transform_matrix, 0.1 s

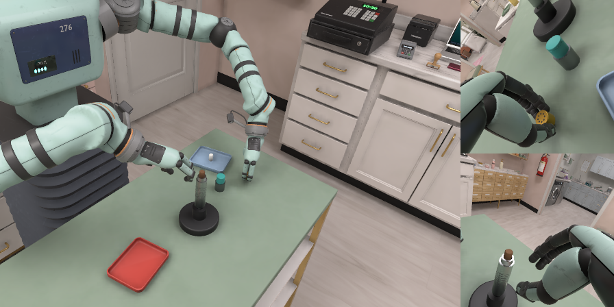R 512 -18 182, 1 49 -87, 95 27 16, 28, tips 12 19 104, 17 60 106, 4 60 105. L 532 246 19, 0 0 -100, -57 82 0, 13, tips 13 -25 104, 20 -50 105, 6 -50 105. Base. Camera 887 -429 664, -42 68 -61, 80 59 10
right matrix: -0.320 0.947 0.010 0.512 0.829 0.275 0.487 -0.018 0.458 0.164 -0.873 0.182; gripper: 0.028; thumb: 0.012 0.019 0.104; index: 0.017 0.060 0.106; middle: 0.004 0.060 0.105
left matrix: -0.819 -0.574 -0.001 0.532 -0.574 0.819 -0.003 0.246 0.002 -0.002 -1.000 0.019; gripper: 0.013; thumb: 0.013 -0.025 0.104; index: 0.020 -0.050 0.105; middle: 0.006 -0.050 0.105
base: 0.000 0.000 0.000

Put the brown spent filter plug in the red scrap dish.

right matrix: -0.384 0.923 -0.010 0.513 0.864 0.363 0.349 -0.014 0.326 0.126 -0.937 0.189; thumb: 0.012 0.019 0.105; middle: 0.004 0.059 0.105
left matrix: -0.819 -0.574 0.002 0.533 -0.574 0.819 -0.001 0.245 -0.001 -0.002 -1.000 0.013; gripper: 0.000; thumb: 0.013 -0.032 0.103; index: 0.019 -0.047 0.105; middle: 0.006 -0.048 0.104
